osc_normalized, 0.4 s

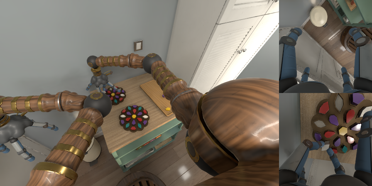R 833 -128 47, -1 0 -100, -80 60 0, 18, tips 0 -19 179, 141 0 162, 0 19 179, -140 0 163. L 604 329 119, 0 0 -100, 0 -100 0, 195, tips 0 110 179, 110 0 179, 0 -110 179, -110 0 179. Base. Head -32 46. Camera 108 -43 713, 59 -37 -72, -53 -85 0

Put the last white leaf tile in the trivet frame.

[-0.003, 0.009, -0.011, 0.000, 0.000, 0.000, 0.97, 0.000, 0.000, 0.000, 0.000, 0.000, 0.000, 0.000, 0.000, 0.000, 0.000, 0.000, 0.000, -0.001, -0.003, 0.002, 0.000, 0.000, 0.000, -1.00, 0.000, 0.000, 0.000, 0.000, 0.000, 0.000, 0.000, 0.000, 0.000, 0.000, 0.000, 0.000, 0.000, 0.000, 0.000, 0.000, 0.000]
